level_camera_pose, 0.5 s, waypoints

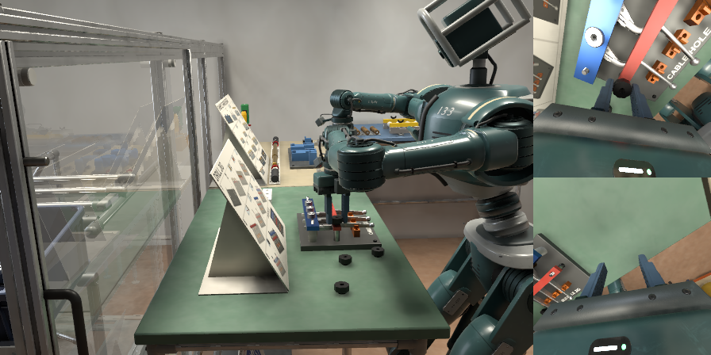R 236 358 1619, 0 100 1, 44 -1 90, 56. L 165 416 1226, 0 100 0, 98 0 21, 30. Base. Camera 493, -1 24 97, 100 4 0
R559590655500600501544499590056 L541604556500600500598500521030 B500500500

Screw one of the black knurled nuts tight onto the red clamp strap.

R559589655500600501544499590056 L542604557500600500598500521045 B500501500
